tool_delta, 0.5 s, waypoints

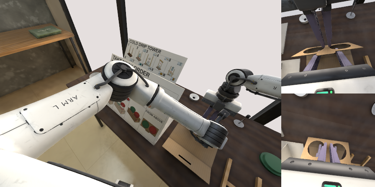R 314 495 261, -17 96 -20, 76 0 -65, 13. L 293 523 235, 35 85 41, 76 0 -65, 64. Base. Camera 541, 0 73 69, 100 0 0

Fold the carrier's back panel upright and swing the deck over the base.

R576499497500511500500 L485499472499498500500 B500500500
